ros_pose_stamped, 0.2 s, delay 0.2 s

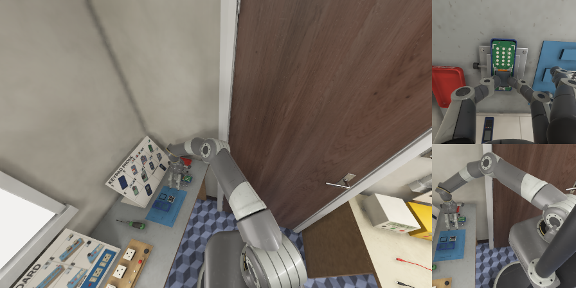R 630 392 54, 0 0 -100, -95 31 0, 13, tips 0 -19 176, 30 101 173, 0 16 178, -30 101 173. Base. Camera 21 153 1000, 70 -3 -71, -5 -100 0
pose: {position: {x: 0.6303, y: 0.3920, z: 0.0539}, orientation: {x: 0.589, y: -0.808, z: 0.002, w: 0.001}}
gripper: {position: 0.0126}
thumb: {thumb_x: 0.0000, thumb_y: -0.0194, thumb_z: 0.1756}
index: {index_x: 0.0303, index_y: 0.1009, index_z: 0.1733}
middle: {middle_x: 0.0000, middle_y: 0.0165, middle_z: 0.1781}
ring: {ring_x: -0.0303, ring_y: 0.1009, ring_z: 0.1734}
base: {forward: 0.0000, left: 0.0000, turn_left: 0.000}

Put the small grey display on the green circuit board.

pose: {position: {x: 0.6304, y: 0.3923, z: 0.0541}, orientation: {x: 0.589, y: -0.808, z: 0.002, w: 0.001}}
gripper: {position: 0.0187}
thumb: {thumb_x: 0.0000, thumb_y: -0.0214, thumb_z: 0.1757}
index: {index_x: 0.0303, index_y: 0.1246, index_z: 0.1575}
middle: {middle_x: 0.0000, middle_y: 0.0195, middle_z: 0.1781}
ring: {ring_x: -0.0303, ring_y: 0.1242, ring_z: 0.1569}
